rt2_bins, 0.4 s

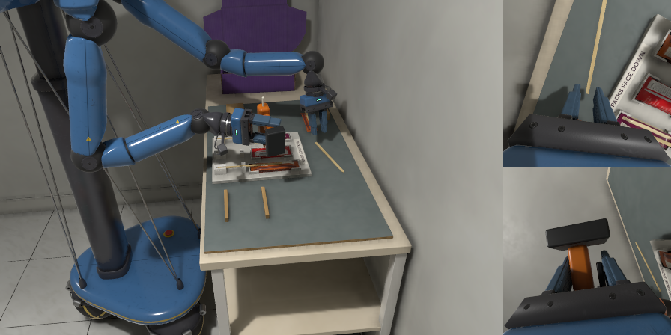R 512 -239 191, 94 -33 -6, 1 21 -98, 51. L 682 -28 68, 10 -19 -98, -97 -24 -5, 26. Base. Camera 384 -1281 772, 4 83 -55, 100 -8 -4

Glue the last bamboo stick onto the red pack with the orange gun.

0 128 128 128 128 128 128 118 126 130 107 128 128 129 183 128 128 128
